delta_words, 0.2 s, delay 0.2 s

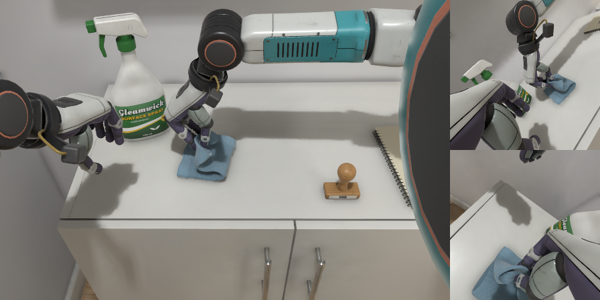R -66 533 544, 26 97 -5, -95 26 18, 1, tips 15 36 122, 22 53 121, 4 53 123, -13 48 120, -28 50 106. L -193 432 425, 5 99 13, -34 14 -93, 42, tips 15 -19 122, 21 -76 123, 4 -77 123, -12 -77 119, -27 -79 107. Camera 589, -2 71 70, 100 3 0

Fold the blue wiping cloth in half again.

R left 9 down 19 away 2 tipaway 0 close 1t507541476i497477488m501488494r500500500l500501501 L right 0 open 1t500500500i500500500m500501500r500500500l500500500
